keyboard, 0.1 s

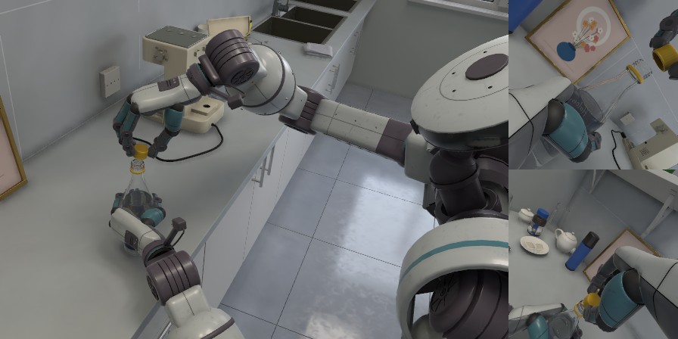R -165 501 801, -27 96 0, -93 -26 -27, 21, tips 22 36 153, 30 78 154, 6 76 154. L -168 668 855, 9 9 99, 100 0 -9, 7, tips 22 -44 149, 30 -80 151, 6 -62 150. Camera 768, 7 55 83, 99 -12 0

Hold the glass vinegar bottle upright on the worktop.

R> x15 L> x7
